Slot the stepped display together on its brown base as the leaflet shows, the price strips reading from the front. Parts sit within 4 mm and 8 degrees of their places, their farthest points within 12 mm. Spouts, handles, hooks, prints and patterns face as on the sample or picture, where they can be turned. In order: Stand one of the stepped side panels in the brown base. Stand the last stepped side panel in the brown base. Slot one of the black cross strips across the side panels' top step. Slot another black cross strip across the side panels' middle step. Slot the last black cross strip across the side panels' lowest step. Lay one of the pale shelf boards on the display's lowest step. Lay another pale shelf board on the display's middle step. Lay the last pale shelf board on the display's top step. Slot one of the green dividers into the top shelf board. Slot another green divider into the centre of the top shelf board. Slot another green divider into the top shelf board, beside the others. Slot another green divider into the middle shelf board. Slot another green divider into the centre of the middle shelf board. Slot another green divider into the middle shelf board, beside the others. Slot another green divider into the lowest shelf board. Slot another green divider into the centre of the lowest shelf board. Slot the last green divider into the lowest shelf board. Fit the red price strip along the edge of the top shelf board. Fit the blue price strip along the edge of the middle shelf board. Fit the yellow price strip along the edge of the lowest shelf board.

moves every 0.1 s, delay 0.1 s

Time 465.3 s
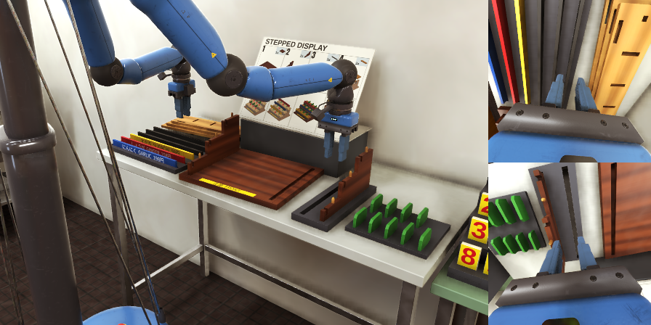C523 R566623552500600500422500563032e492558523 L447631676500600500564499577026e398575612

R514505488
R506508494
R501508498
R500505500
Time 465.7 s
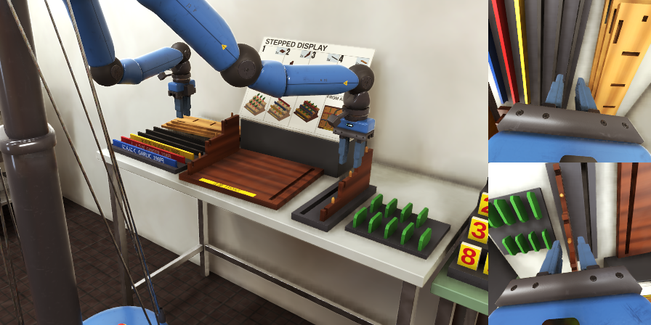C523 R573626546499600500423499564032e498553521 L447631676500600500564499577026e398575612

hold
hold
hold
R500508500
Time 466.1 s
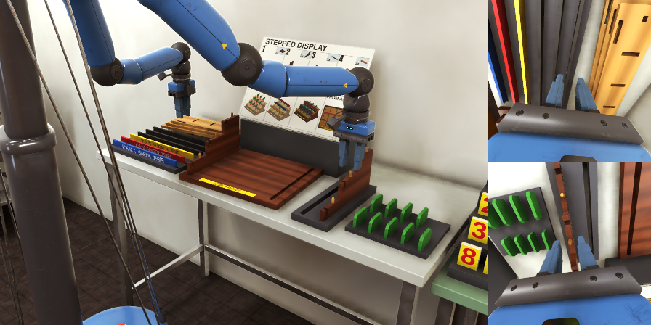C523 R573627546500600500423500564032e499553522 L447631676500600500564499577026e398575612

R500517500
R500522500
R500523501500500499500
R500519501
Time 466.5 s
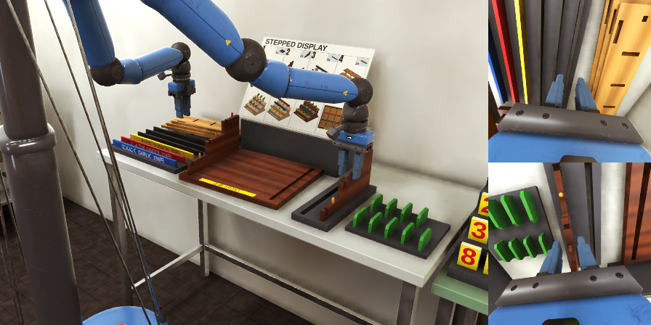C523 R573635546500600500423500564032e501550522 L447631676500600500564499577026e398575612

R500513500
hold
R500501500
hold
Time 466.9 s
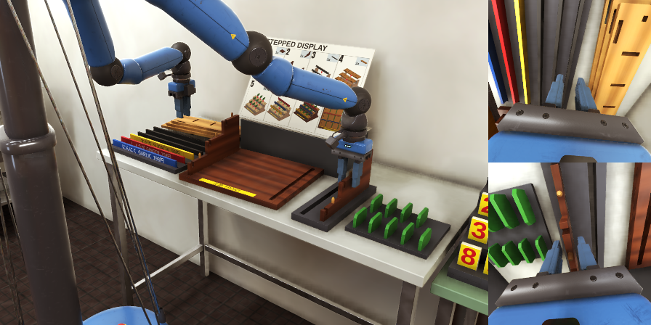C523 R573640546501600500423500564032e504546524 L447631676500600500564499577026e398575612

R499500500500500500468
hold
hold
R500499500
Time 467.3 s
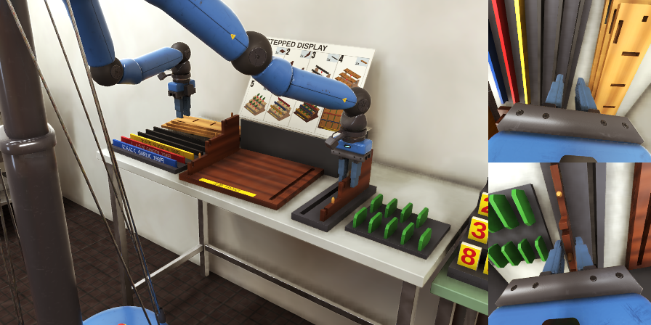C523 R573640546501600500423500564012e504547524 L447631676500600500564500577026e398575612

hold
hold
R500498500
R500489500
R500480501
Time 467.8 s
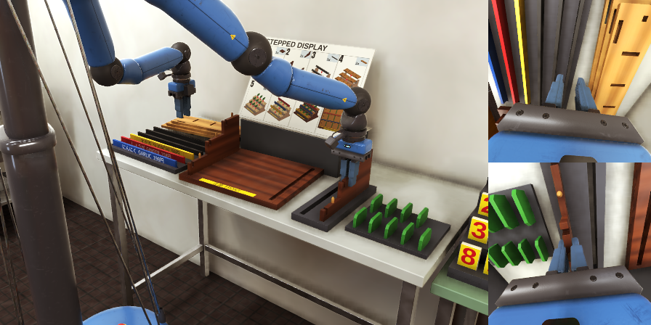C523 R573639546500600500423500564012e504547524 L447631676500600500564500577026e398575612

R496475504
R490475509500499500500
R479484520
R470495531500498500500
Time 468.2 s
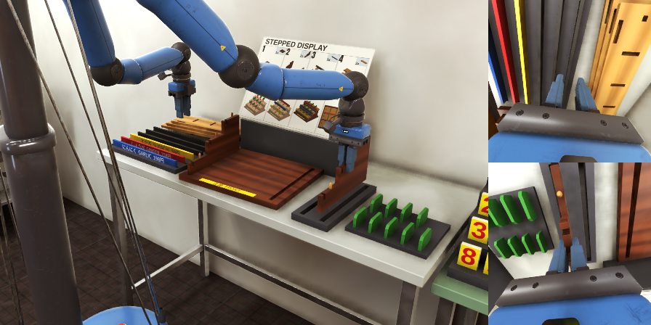C523 R570629549501600500422500563012e497554522 L447631676500600500564500577026e398575612

R464501537500497500500
R463501539500497500500
R464501538
R466501535500498501500
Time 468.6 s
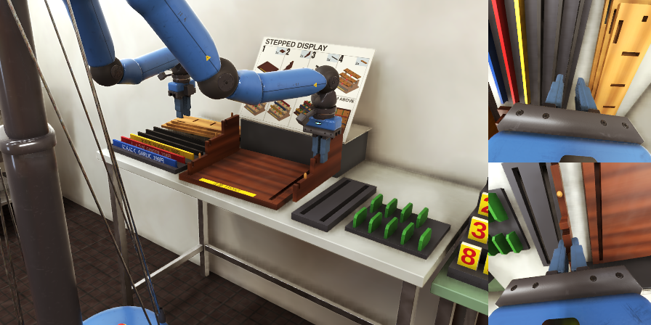C523 R554629565501600500420501560012e485562526 L447631676500600500564500577026e398575612

R471501529
R477501523501498500500
R486504515
R492507508
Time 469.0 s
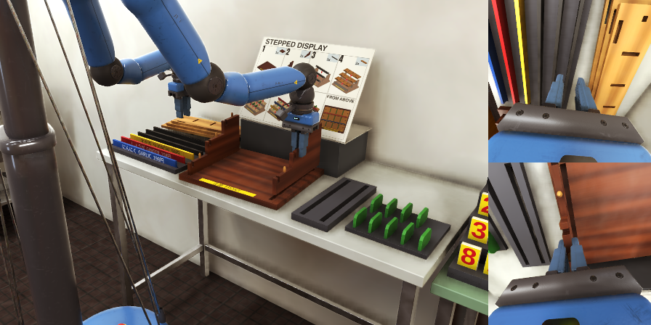C523 R541631577500600500418500558012e477565530 L447631676500600500564500577026e398575612

R496506503
R499505500
hold
hold
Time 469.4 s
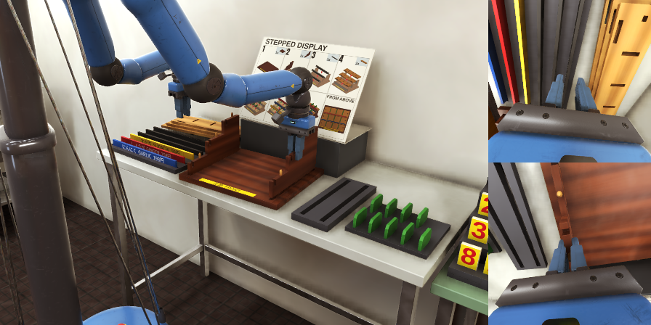C523 R540634578500600500418500558012e476565530 L447631676500600500564500577026e398575612

hold
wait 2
R500502501
R499505501
R499504500
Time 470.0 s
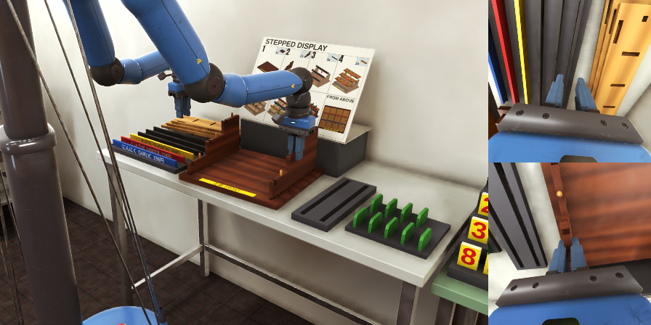C523 R540634578500600500418500558012e477565530 L447631676500600500564500577026e398575612

R501502500
hold
R500501501
hold
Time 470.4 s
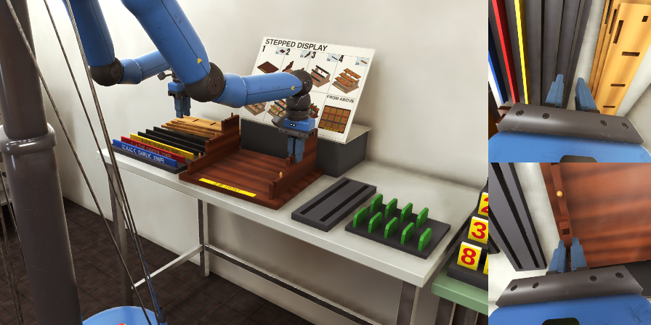C523 R540635578500600500418500558012e477564530 L447631676500600501564499577026e398575612

R500501500
R500502500
R500504500
R500507501
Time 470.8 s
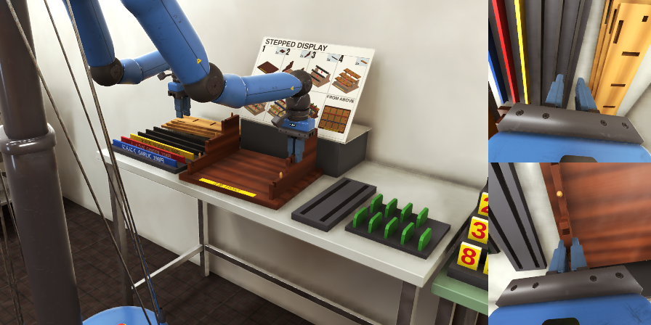C523 R540635578501600500418500558012e476565530 L447631676500600501564499577026e398575612

R500509501
R501511501
R501513501
hold
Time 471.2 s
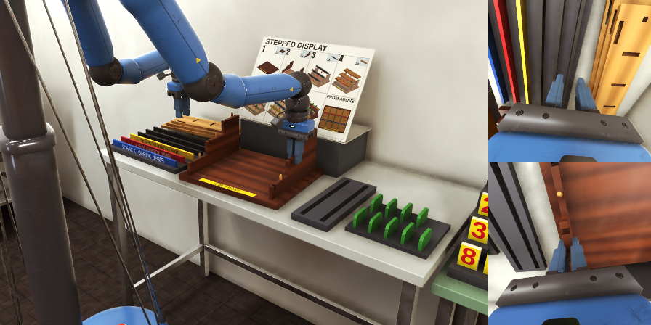C523 R540637577501600500418501558012e477564530 L446631675501600501564499577026e398575612

hold
hold
R501511501
R501514502
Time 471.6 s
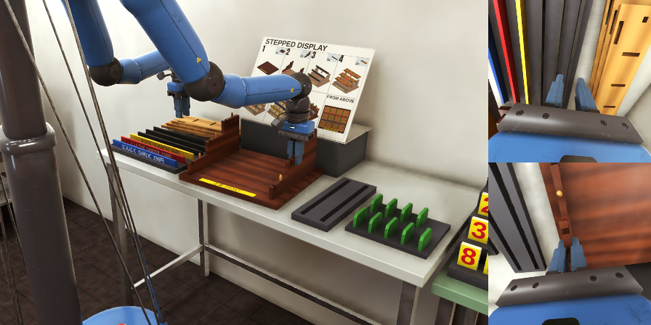C523 R540637578501600500418500558012e477564531 L446631675501600501564499577026e398575612

R501516502
R501518501
hold
R500518501
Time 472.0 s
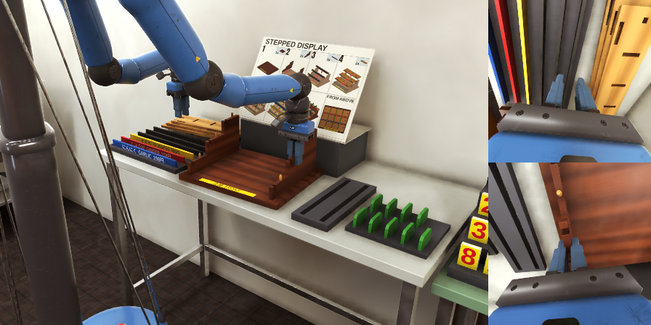C523 R540637578501600501418500558012e478564531 L446631675501600501564499577026e398575612

hold
hold
R500510500
R500503500
R500501499
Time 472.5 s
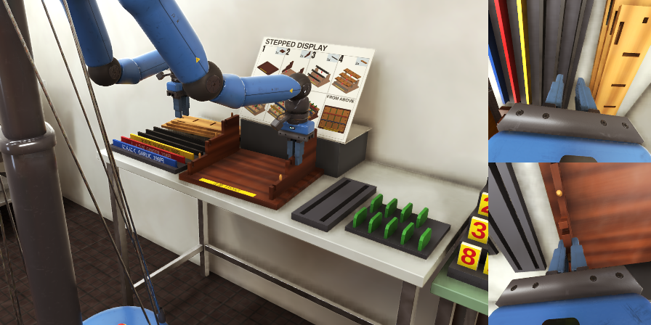C523 R540637578502600501418501558012e476565530 L446631675500600501564499577026e398575612

R499501498
R499502499
R499503499498501501500
R500505500
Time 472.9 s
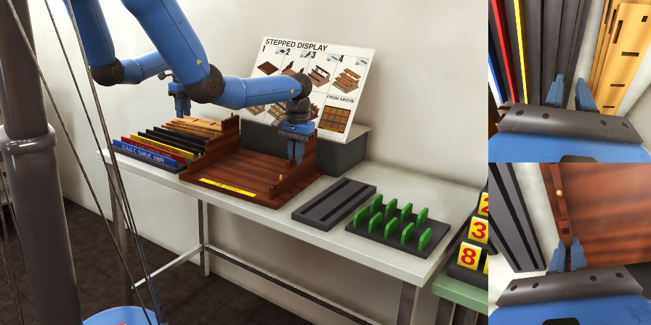C523 R540637578501600501418500558012e477565530 L447631676500600500564499577026e398575612

R500507501498500502500
R501510501
R502512502498500502500
hold
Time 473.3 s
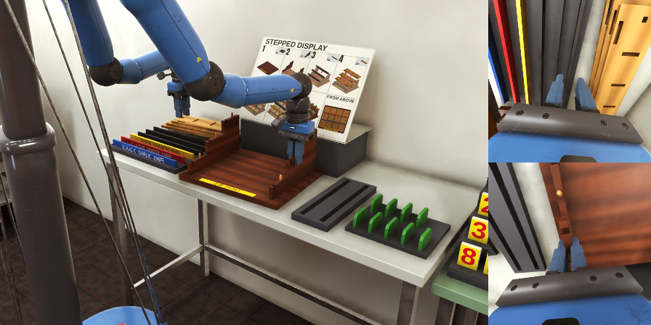C523 R540637578500600500418500558012e478564531 L446631675501600501564499577026e398575612

R502512502498500502500
hold
hold
R501505501499500501500
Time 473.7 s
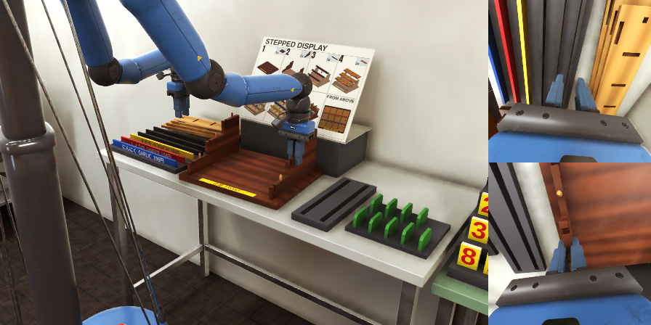C523 R540637578500600500418500558012e478563531 L446631675501600501564499577026e398575612

R500500500500500500500
R500497500
R500496500
hold
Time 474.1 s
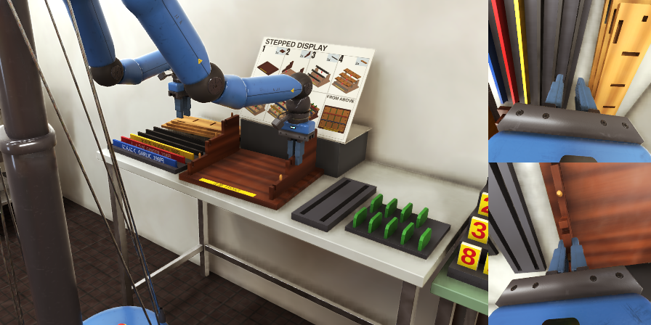C523 R540637578500600500418500557012e477565530 L447632676500600500564500577026e398575612

hold
hold
hold
R499498499
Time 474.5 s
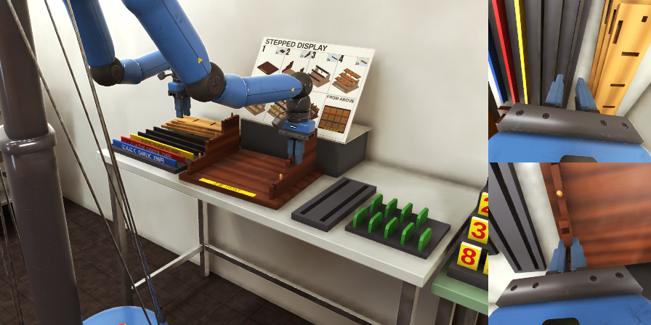C523 R540637578500600499418500557012e477564531 L447631676500600500564499577026e398575612

R498498498
R498500498
R499501498
R499503499
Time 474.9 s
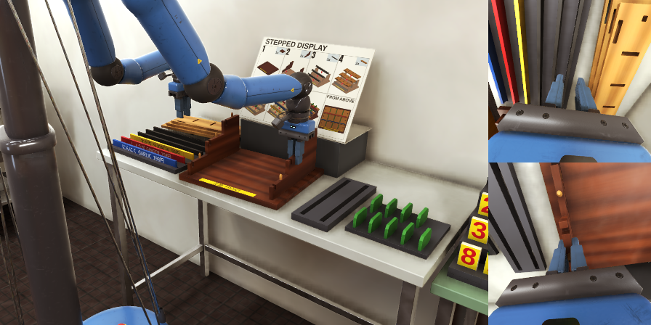C523 R540637578500600500418500557012e477565530 L447631676500600500564500577026e398575612

R499504499
R500506500498500501500
R501508501
R501510501499500501500
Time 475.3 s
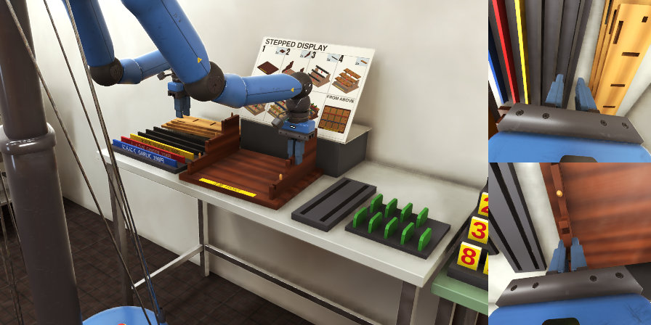C523 R540637578500600499418500558012e478564531 L446631676500600501564499577026e398575612

R501510501499500501500
hold
R500507500
hold
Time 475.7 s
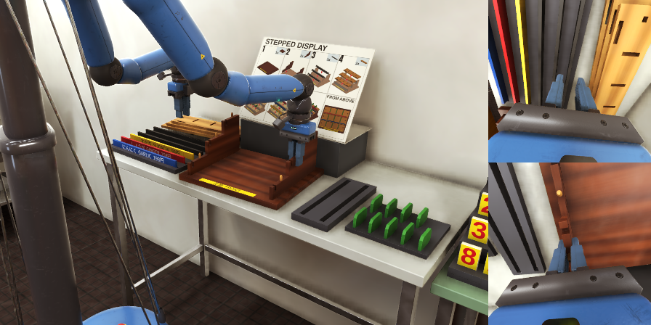C523 R540638578499600498418500558012e479562533 L446631675500600501564499577026e398575612

hold
R500505500 L502510501
R500504500500500500520 L502520501
L501525500
R500502500500500500518 L500526500
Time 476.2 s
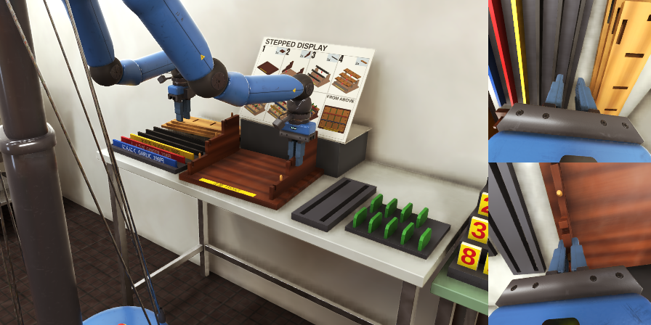C523 R540638578499600498418500558012e479563532 L447636676500600500564500577026e398575612

R500495500 L500522500
R500484500 L500515500500500500500
R499473500 L500509499
R499466498 L499505499
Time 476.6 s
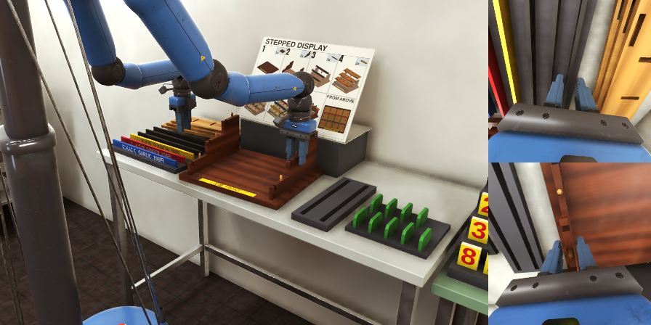C523 R541634578499600498418500558030e478564532 L447646676500600500564500577026e398574613

R499469492501503499500
R500476483502506497500 L500501500
R500481473504510495500
R500483466505513494500
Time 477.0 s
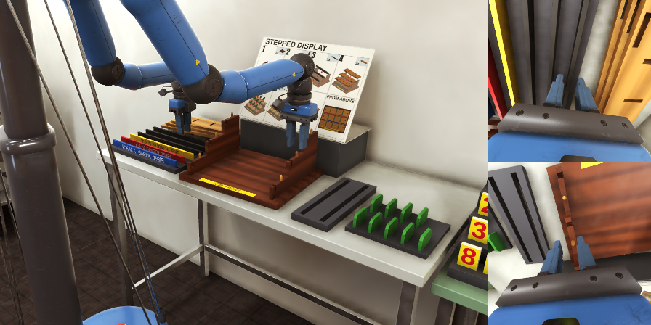C523 R541621573502600500422501563030e473568525 L447647676500600500564500577026e398574613

R500484463505513494500
R500483462505513494500
R499484464505513494500
R499486468505512494500
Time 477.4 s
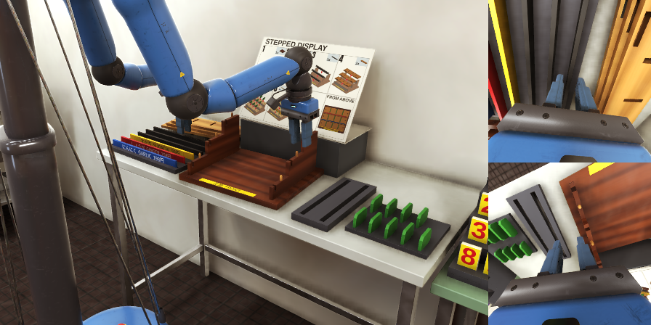C523 R541614557512599508437502577030e464573515 L447647676500600500564500577026e398574613

R500489474504510495500
R501491479503508497500
R501493485502506498500
R500495490501504498500
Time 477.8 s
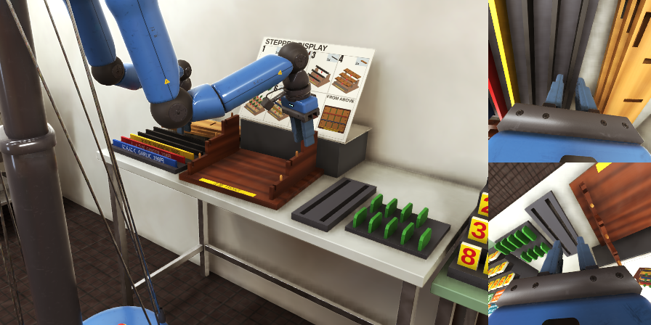C523 R542609547519597512447500585030e460575511 L447647676500600500564500577026e398574613

R500498495
hold
hold
hold
L500507500
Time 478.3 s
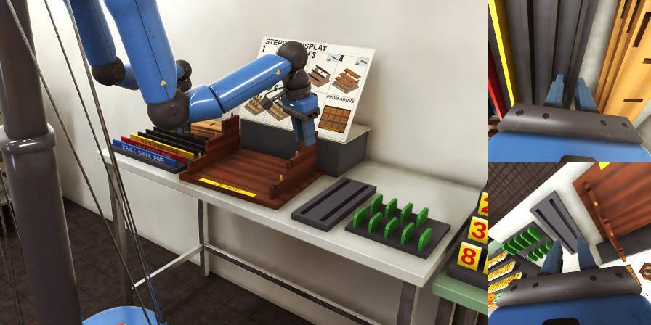C523 R542608544521597512450500587030e458575510 L447647676500600500564500577026e398574613

L499515500
L499516500
L500512500
L500507500
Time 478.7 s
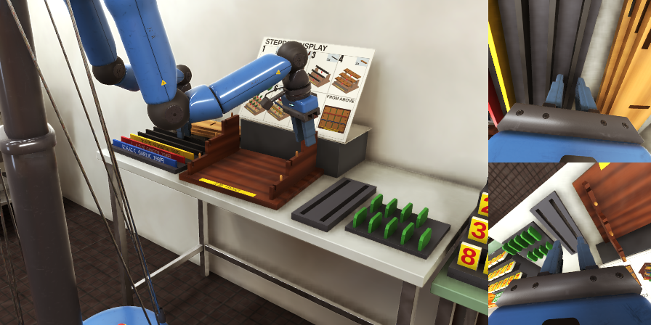C523 R542608544521597512450500587030e458575510 L447652676500600500564500577026e399574614

hold
hold
L500499500500500500474
hold
hold
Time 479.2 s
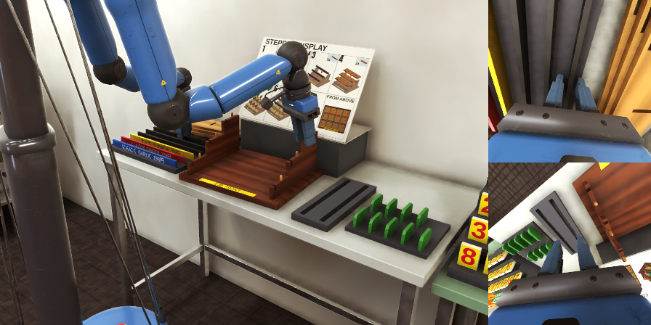C523 R542608544521597512450500587030e458575510 L447654676500600500564500577026e399574615

hold
hold
hold
L500498500
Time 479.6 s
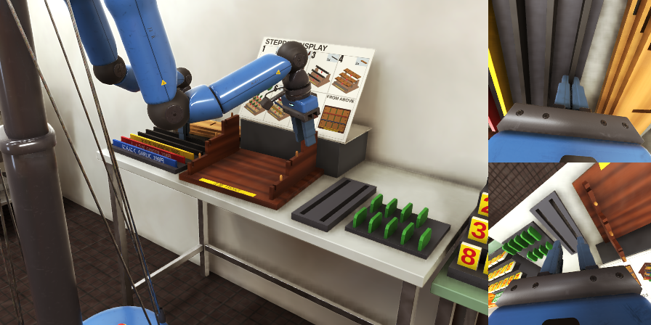C523 R542608544521597512450500587030e458575510 L447654676500600500564500577007e399574615

L500490500
L500479499
L499466495
L497456490501499499500
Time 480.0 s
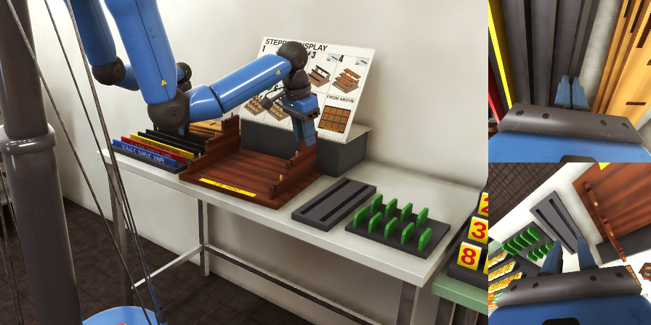C523 R542608544521597512450500587030e458575510 L447647675500600500564500577007e399574614

L496450485502497498500
L495449480502496498500
L498451476502497498500
L504455474502497498500
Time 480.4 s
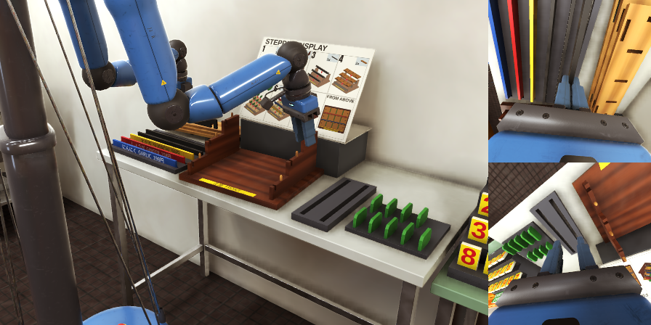C523 R542608544521597512450500587030e458575510 L445625668503600504560495580007e393576606

L518466470501497499500
L531478466
R500500500 L539488465500500500500
L543495466
